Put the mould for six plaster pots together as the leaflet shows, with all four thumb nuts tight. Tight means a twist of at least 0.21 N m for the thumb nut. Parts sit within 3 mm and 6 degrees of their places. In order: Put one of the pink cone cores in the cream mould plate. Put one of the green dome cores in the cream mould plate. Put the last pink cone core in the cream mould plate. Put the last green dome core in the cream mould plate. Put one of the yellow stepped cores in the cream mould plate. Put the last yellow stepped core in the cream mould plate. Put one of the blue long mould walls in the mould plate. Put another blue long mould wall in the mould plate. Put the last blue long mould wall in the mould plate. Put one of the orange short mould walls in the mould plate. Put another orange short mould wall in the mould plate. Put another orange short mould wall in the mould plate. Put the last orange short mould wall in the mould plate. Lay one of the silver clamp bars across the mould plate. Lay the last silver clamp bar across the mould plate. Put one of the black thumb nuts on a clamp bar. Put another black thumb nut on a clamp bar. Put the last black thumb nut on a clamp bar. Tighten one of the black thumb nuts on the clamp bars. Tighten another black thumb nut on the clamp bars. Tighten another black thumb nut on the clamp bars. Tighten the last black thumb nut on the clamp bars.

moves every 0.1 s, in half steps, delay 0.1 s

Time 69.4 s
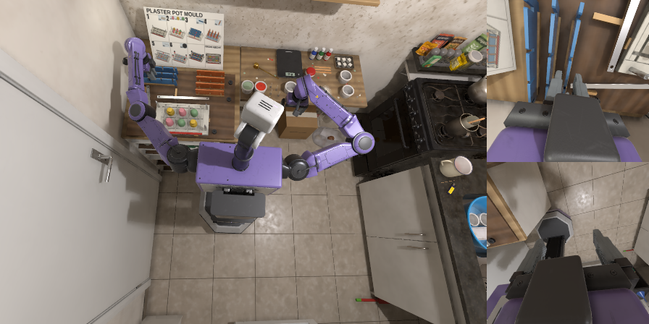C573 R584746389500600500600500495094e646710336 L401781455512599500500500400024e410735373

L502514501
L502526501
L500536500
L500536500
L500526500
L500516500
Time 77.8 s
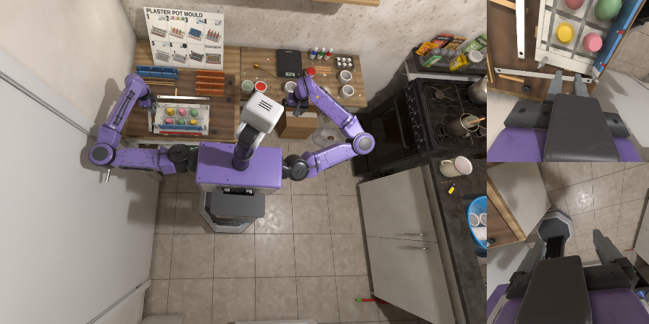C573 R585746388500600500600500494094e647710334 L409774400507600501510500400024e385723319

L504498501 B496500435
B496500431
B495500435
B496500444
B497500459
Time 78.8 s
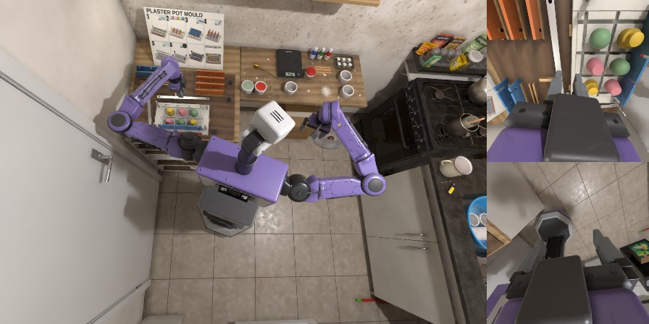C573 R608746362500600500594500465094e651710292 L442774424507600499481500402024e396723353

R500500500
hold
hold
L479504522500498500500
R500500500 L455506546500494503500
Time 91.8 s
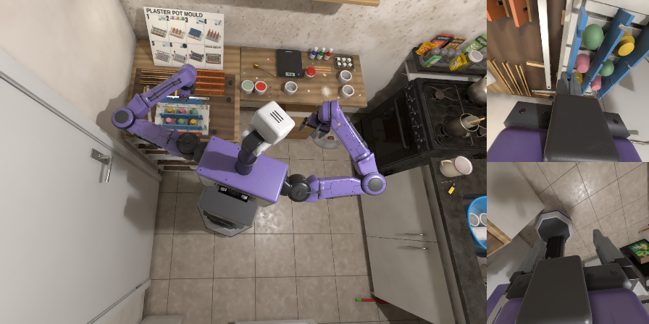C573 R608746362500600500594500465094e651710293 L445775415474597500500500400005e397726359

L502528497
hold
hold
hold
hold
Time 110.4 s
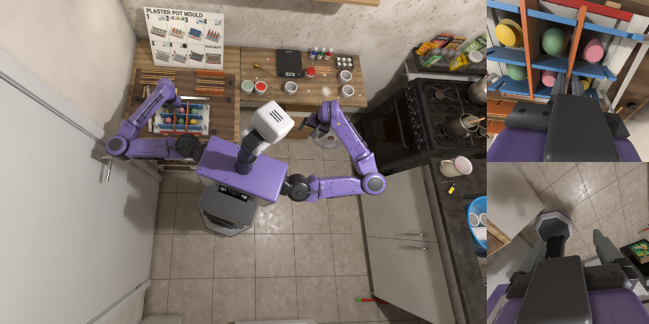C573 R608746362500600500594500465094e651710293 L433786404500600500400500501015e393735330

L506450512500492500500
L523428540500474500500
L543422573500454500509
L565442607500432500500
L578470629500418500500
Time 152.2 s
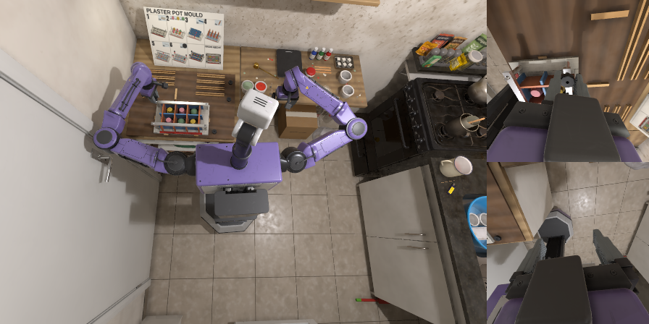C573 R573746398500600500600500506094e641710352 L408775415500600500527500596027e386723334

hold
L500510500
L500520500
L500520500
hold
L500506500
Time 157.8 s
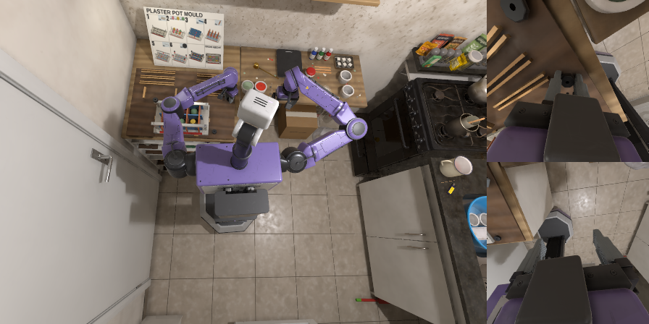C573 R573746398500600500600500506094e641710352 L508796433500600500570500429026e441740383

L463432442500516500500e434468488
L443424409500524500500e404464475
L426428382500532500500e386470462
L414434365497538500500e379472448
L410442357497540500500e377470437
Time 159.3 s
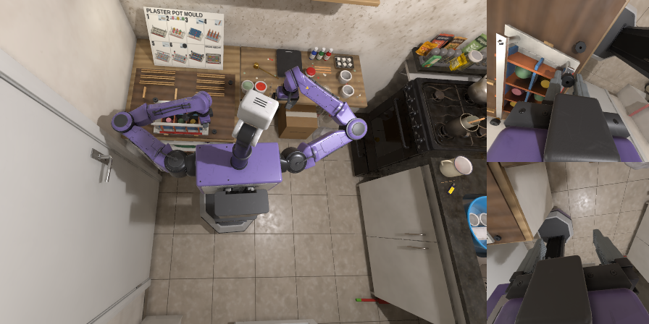C573 R573746398500600500600500506094e641710352 L476775382500600500528500404026e397729356

hold
hold
hold
L502502501
L502504501
L502512501
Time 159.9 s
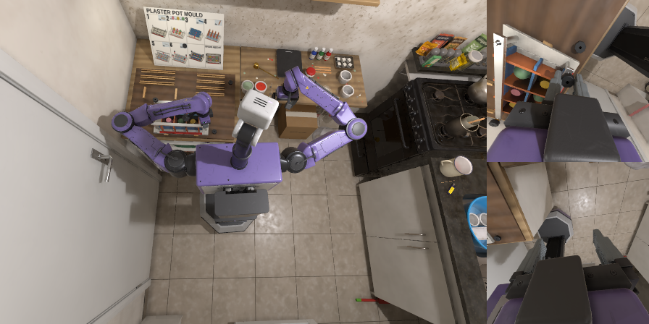C573 R573746398500600500600500506094e641710352 L476775382500600500528500404026e396729356

L500518500
L500518500
hold
hold
hold
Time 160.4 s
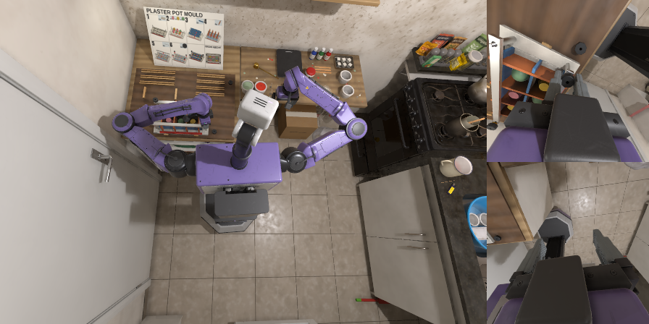C573 R573746398500600500600500506094e641710352 L476778382500600500528500404026e397731356

hold
L500502500500500500514
L500502500500500500511
hold
hold
L501486498
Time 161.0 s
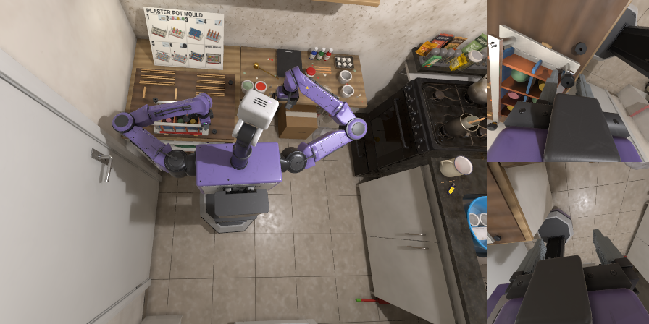C573 R573746398500600500600500506094e641710352 L476778382500600500528500404037e397731356

L500464500
L507446518501498498500e510474513
L523444550502492494500e521478528
L539460587502484491503e538492546
L552486620503478490500e553510560
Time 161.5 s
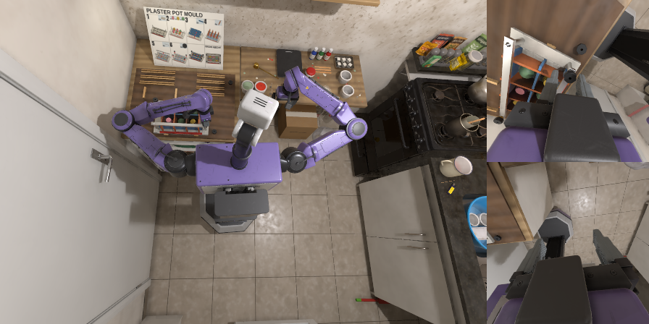C573 R573746397500600500600500506094e641710352 L477771385501600501530500405039e397728357

L560508640504476488500e563522565
L564522651507474488500e575532567
L566530655507474488500e577530563
L568530656508472486500e583530560
L568534656510472487500e592534557
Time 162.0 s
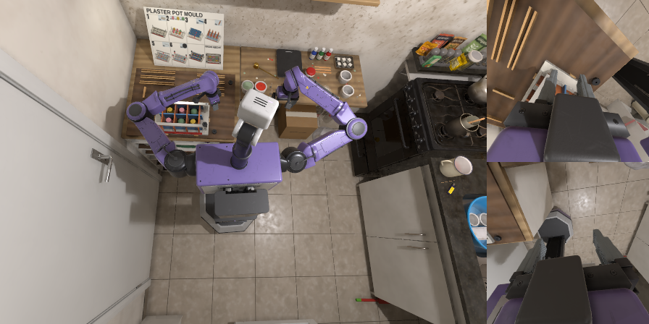C573 R573746398500600500600500506094e641710352 L488772411508600503544499410040e409731369

L568532656510472487500e597532554
L566532658511472488500e604530548
L565534657511472488500e612526544
L566534658511472488500e623516540
L566534658511472488500e637510534
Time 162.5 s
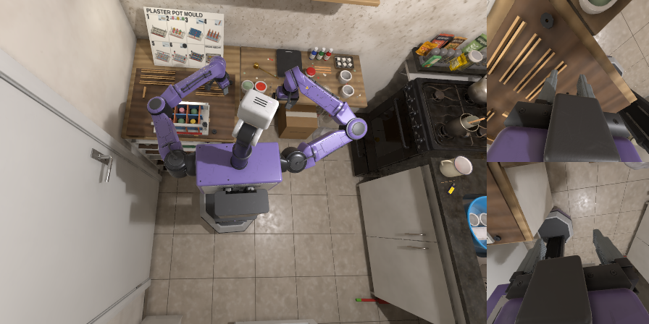C573 R573746398500600500600500506094e641710352 L501778440514599509559499419040e428736379

L558538639513474490500
L544544608510480493500
L528544569
L514530538507492498500
hold
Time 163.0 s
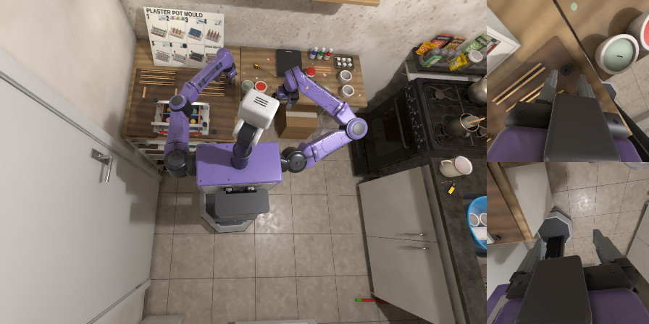C573 R573746398500600500600500506094e641710352 L510786462517597515569499428040e451737384

L501506508
hold
hold
hold
L498520499
L500538497
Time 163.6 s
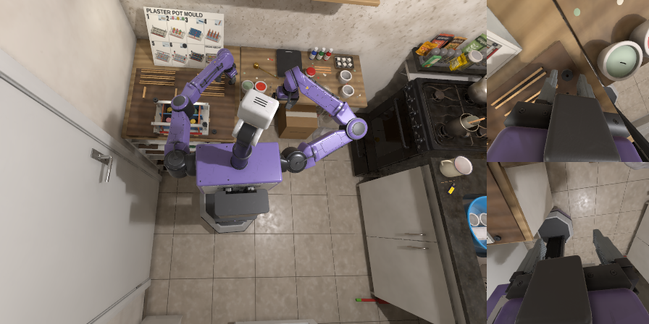C573 R573746398500600500600500506094e641710352 L510787463518597518570500429040e453737384

L500550497
L500550497
L500536500
hold
hold
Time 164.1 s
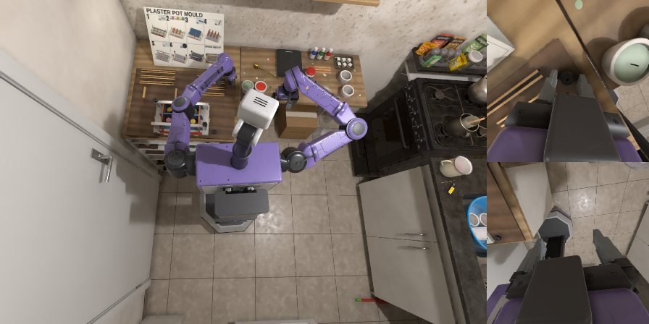C573 R573746398500600500600500506094e641710352 L510794463518597518570500429040e453740384

L500504500500502500500
Le502510497
L500500500500502500460
L500500500500500500500
hold
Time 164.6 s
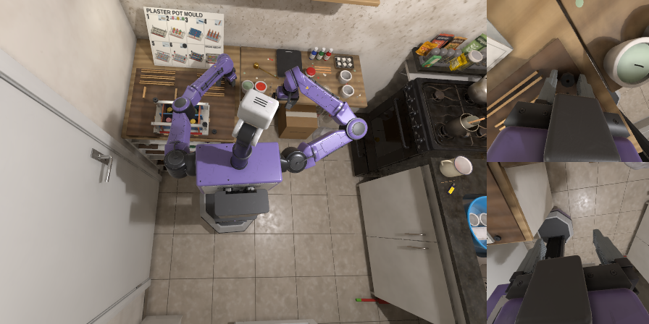C573 R573746398500600500600500506094e641710352 L510796463518597517570500429029e454741384

hold
hold
hold
L493478490500506500500
L485454476500514500500
L463432447500532500500
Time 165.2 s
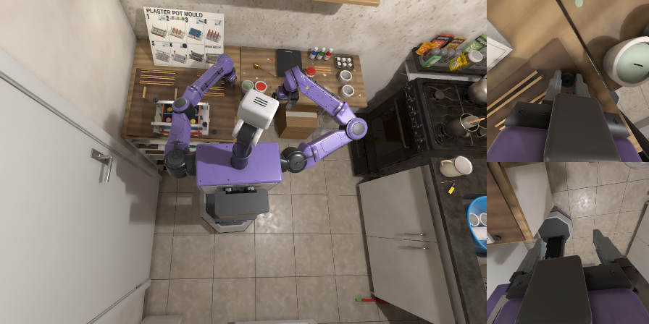C573 R573746398500600500600500506094e641710352 L510795463518597517569500428027e453741384

L441424415498550499500e376494482
L422428388498564499500e354500468
L409434371497574500500e352504454
L405442363497580500500e359502444
L402444361497582500500e368498436
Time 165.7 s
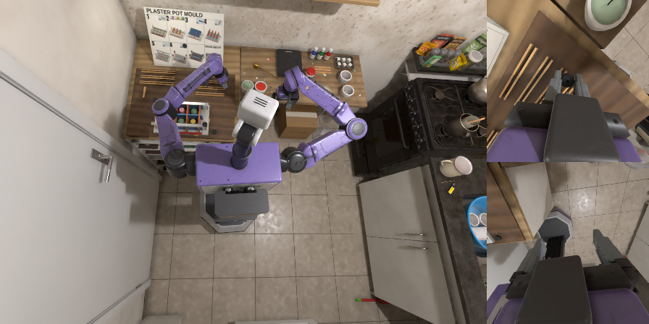C573 R573746398500600500600500506094e641710352 L499782446523597512542501409027e432740380

L403448359497584500500e381492432
L402450361496582502500e390490427
L412460374498574503500
L425474393498564503500
L450498427497544500500
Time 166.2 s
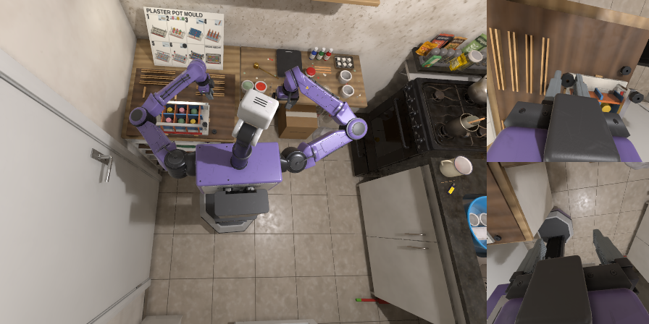C573 R573746398500600500600500506094e641710352 L481772422525597500493501400027e409740368

L471518458497526500500
L486522482
L495516494
hold
hold
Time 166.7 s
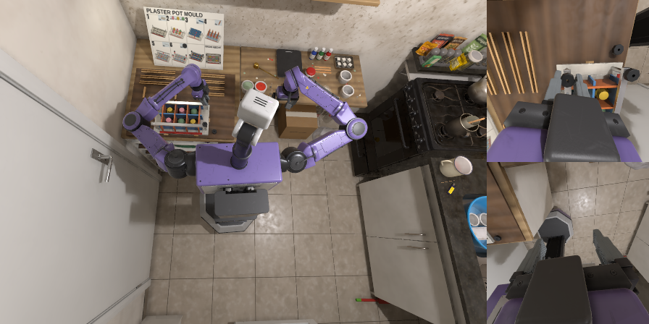C573 R573746398500600500600500506094e641710352 L476774415524597495478500402027e403740362

hold
hold
L500510500
L500520500
L500522500
hold
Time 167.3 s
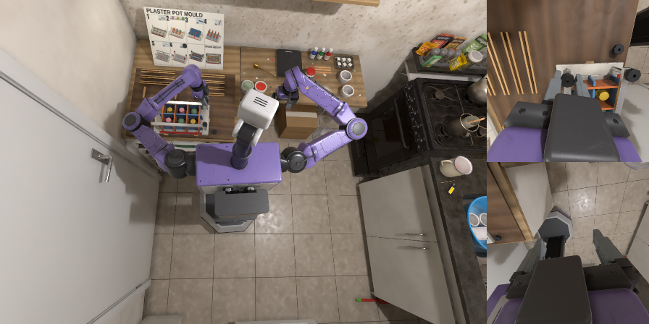C573 R573746398500600500600500506094e641710352 L476775414524597494478500402027e403740361

hold
hold
hold
L500502500500500500514
L500502500500500500510
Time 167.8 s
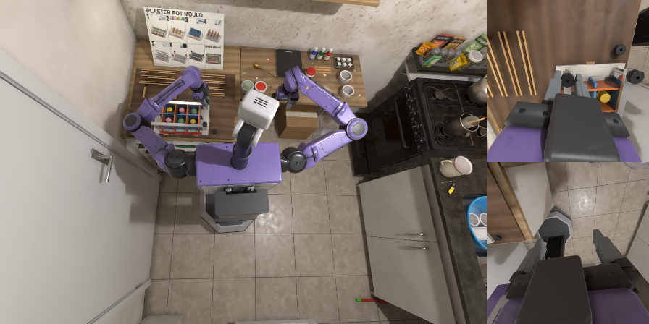C573 R573746398500600500600500506094e641710352 L476777414525597494478500402027e403741361

hold
hold
L501486498
L500466497e502486507
L506448479502496504500e498478503
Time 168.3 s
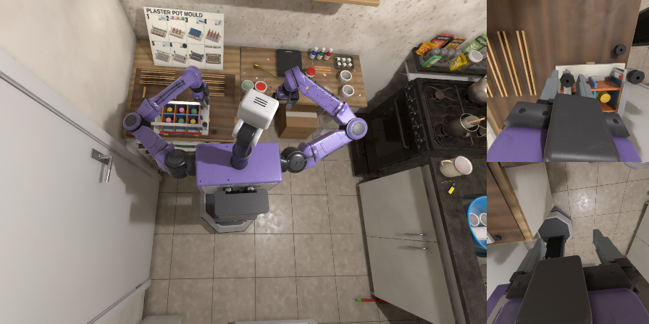C573 R573746398500600500600500506094e641710352 L476777414525597494478500402037e403741361

L518440446503490512500
L531450408503484520503
L542474379504478525500e498454503
L548498361504476528500e501460508
L550518355503474530500e517460520
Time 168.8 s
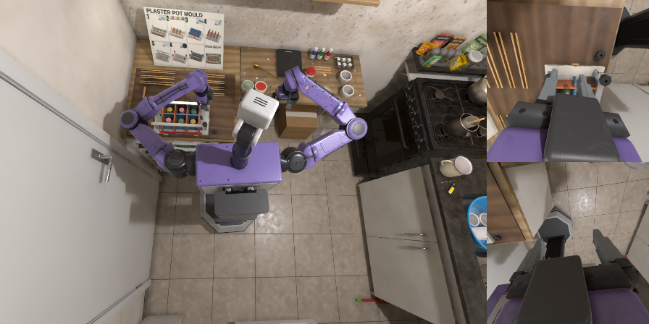C573 R573746398500600500600500506094e641710352 L481768402516599498486500401040e402734362

L544546368502476527500e525480526
L534580395499482522500e525510524
L521604428499488514500e518542513
L510606460
L504582481
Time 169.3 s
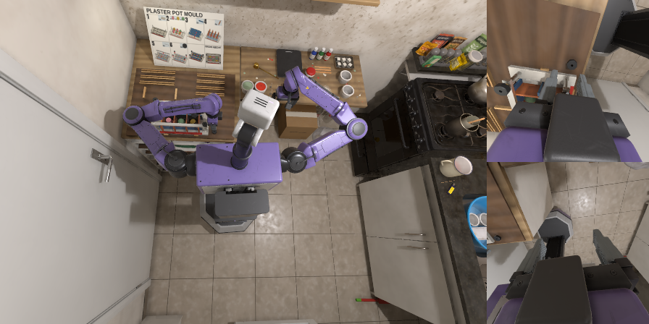C573 R573746398500600500600500506094e641710352 L488780381501600500499500400040e405733365

L502550491
hold
L501510498
hold
hold
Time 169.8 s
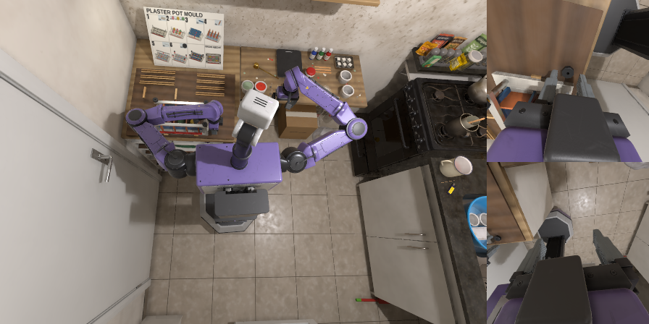C573 R573746398500600500600500506094e641710352 L488788380500600500499500400040e406738365

hold
L497518500
L497536500
L496548499
L498548499e500534490
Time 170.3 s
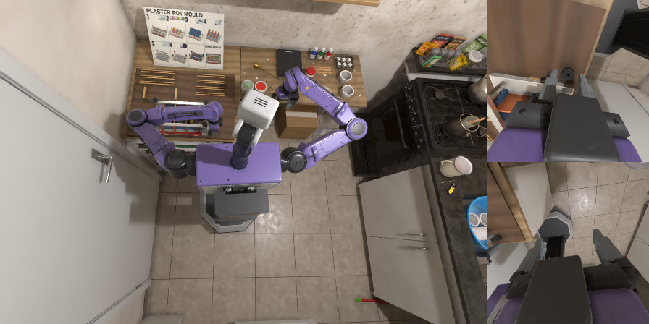C573 R573746398500600500600500506094e641710352 L488791380500600500499500400040e406739364

L498536499
hold
hold
hold
hold
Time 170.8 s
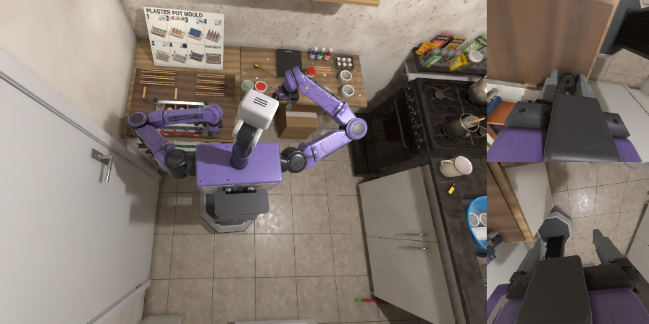C573 R573746398500600500600500506094e641710352 L488796380500600500499500400040e406744363

L500500500500500500460
hold
hold
L500500500
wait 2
R482482497500496500500 L500474500
R462468494500492500460 L500444500
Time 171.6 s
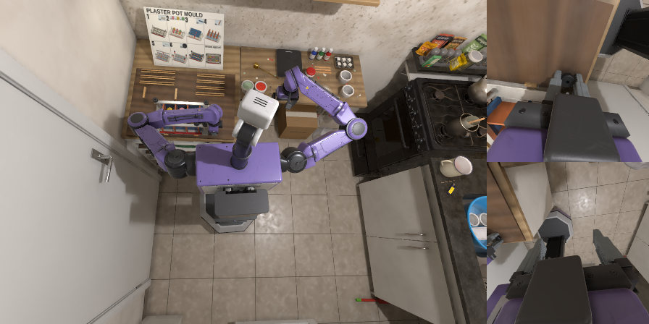C573 R573746398500600500600500506094e641710352 L488796380500600500499500400026e406744363

R420472487500484500460 L497400500500498500500e498438513
R380492480500478500460 L493368500500494500500e496416512
R351516475500472500486 L477352500500476500500e484400498
R338534473500470500500 L460356500499454502500e473392480
R334544470499468502500 L439388501497428500500e453410452
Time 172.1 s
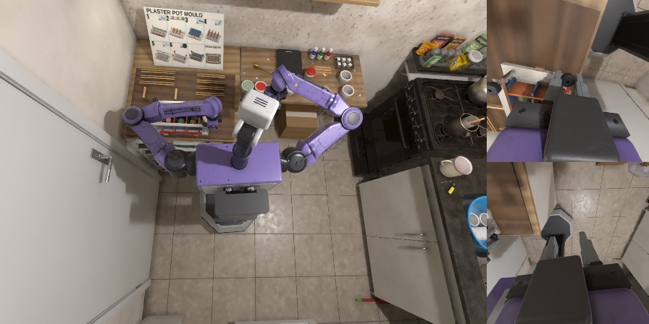C573 R556744395501600500598499518044e633704361 L487777380500600501505501400026e405733365

R333548469499466502500 L424426501497410500500e447434435
R330548469500466503500 L416460502498400499500e442460421
R329548468500466503500 L412480501500394500500e441480415
R329548471500468503500 L410490503500392500500
R330548469500468503500 L409494501500392500500
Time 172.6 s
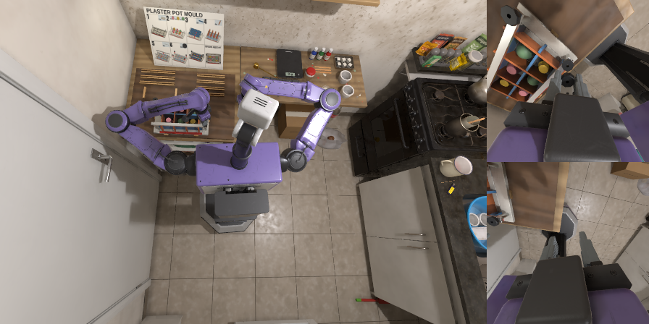C573 R525752390501600500592499538044e611701380 L473765380500600500559500419026e395721353

R332548471500468503500 L409494501500392500500
R332550471500466503500 L409494501500392500500
R332552471500466503500 L410494503500392500500
R337558470500468503500e340534509 L410496503499392502500
R355576473500472503500 L410496503499392502500
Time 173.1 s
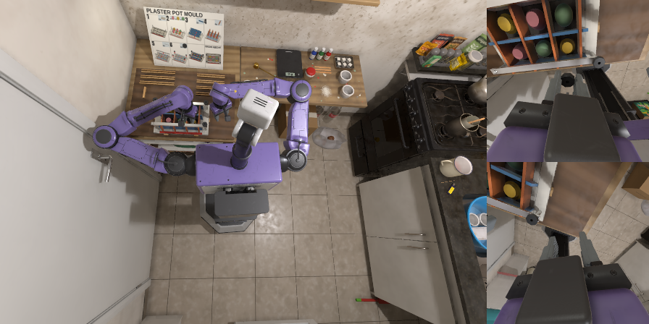C573 R494761385501600500582499557044e581703389 L456764381500600500597500476026e387720336

R383590479500478503500 L410496503500392500500
R422592487 L410496503500394500500
R458578493500492503500 L412496501500394500500
R482552497 L412496501500394500500
R496528499 L410496503499392502500
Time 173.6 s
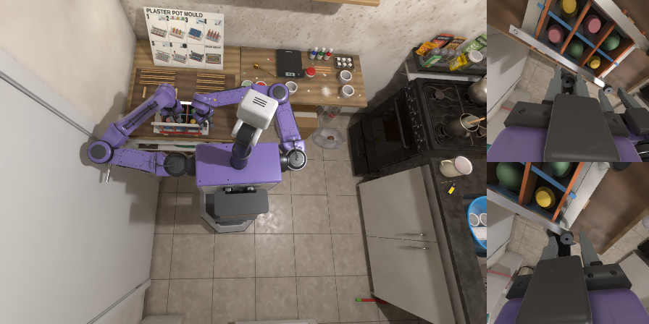C573 R476776382501600500575499566044e559711389 L439763381500600500590500543026e383723322

L410496503499392502500
L410496503499392502500
L410496503500392500500
L410496503500392500500
L410502503500392500500
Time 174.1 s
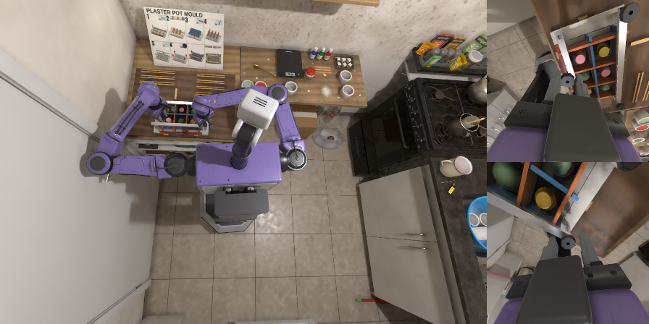C573 R476778381500600500575500566044e559713389 L422762382500600500541500591026e382726311

Re500502500 L413514502499396502500e503506462
L430542503499418502500
L452568501499442502500
L474574501
L487564500502486501500
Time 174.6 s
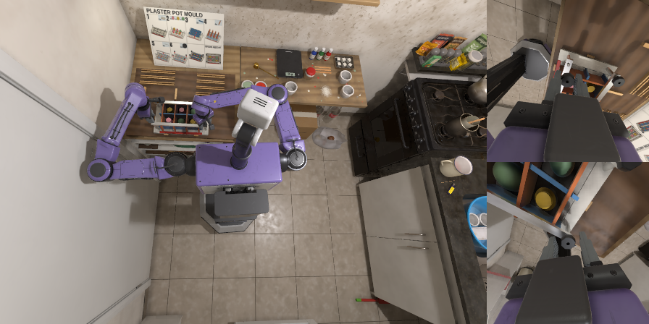C573 R476778381500600500575500566044e559713389 L409768382500600499486501599026e383728304

L496542499
hold
hold
hold
hold
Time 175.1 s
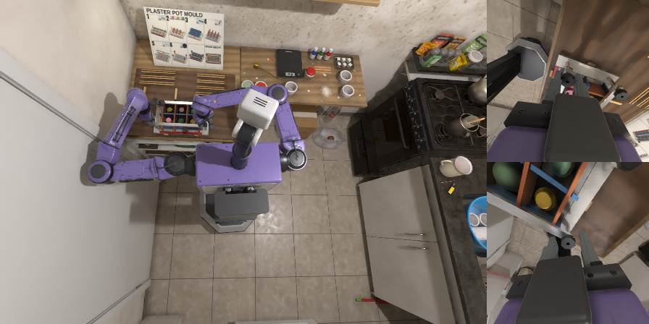C573 R476778381500600500575500566044e559713389 L407775382500600500483500598026e383729302

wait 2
L502502501
L502510501
L502520501
hold
L501512498
hold
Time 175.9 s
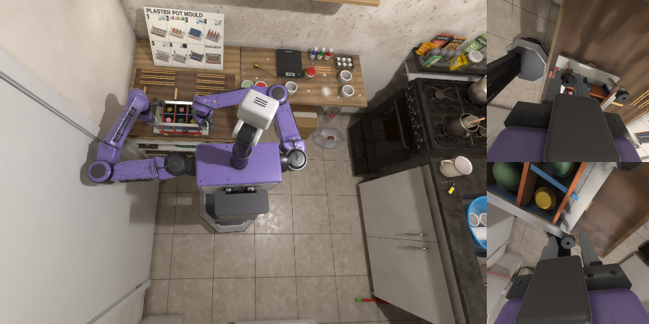C573 R476778381500600500575500566044e559713389 L408777382500600500483500599026e383729302

hold
hold
R502500501500500500488 L502502501500548500500
R500500503500508500460 L502502501500598500500
R500500503500550500467 L502502501500642500500
R500500503500598500500 L502502501500664500500
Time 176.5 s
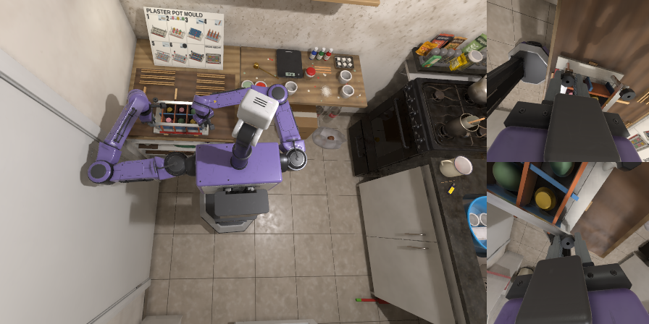C573 R476778381500600500575500566027e559713389 L408778382500600500499500600026e383729302

R500500503500640500500 L503502500500670500500
R500500503500662500500 L503502500500674500500
R500500503500670500500 L503502500500674500500
R502500504500674500500e504534505 L503502500500674500500
R502500504500674500500 L501502498500674500500
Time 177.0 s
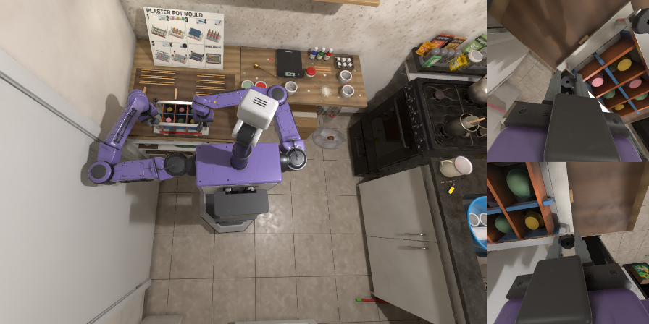C573 R476778381500600500600500493027e559716390 L408778382500600500586500550026e383730302

R503500502500674500500 L501502498500674500500
R503500502500674500500 L501502498500674500500
R503500502500676500500 L501502498500676500500
R503500502500676500500e500542503 L501502498500676500500
R503500502500676500500 L501502498500676500500
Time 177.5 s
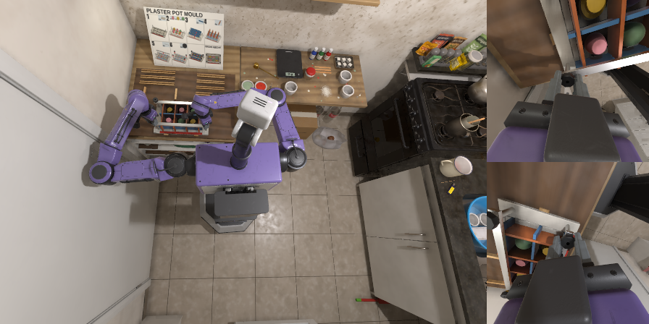C573 R475778381500600500538500407027e559723390 L408778382500600500584500445026e383732302

R504500501500676500500 L500502497500674500500
R504500501498676499500 L498502499500674500500
R504500501498674499500 L498502499500674500500
R503500500498674499500e496550495 L498502499500674500500
R503500500500674500500 L498502499502674501500
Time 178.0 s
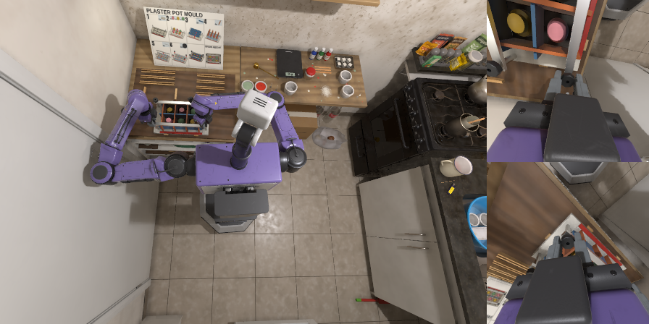C573 R476778382500600500433500426027e559731390 L408778382501600500488500401026e383733302

R503500500500676500500 L497502500502674501500
R503500500500676500500 L497502500502674501500
R501500498499676502500 L499502502500674500500
R501500498499676502500 L499502502500674500500
R500500500499674502500 L499502502500674500500
